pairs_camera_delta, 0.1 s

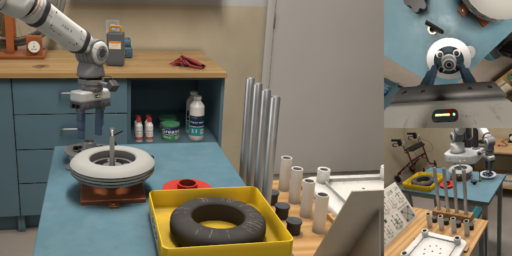R -282 14 1432, -7 97 23, -55 15 -82, 56. Base. Camera 534, 4 -95 -30

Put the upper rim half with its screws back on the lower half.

position x=-2 y=+5 z=+0
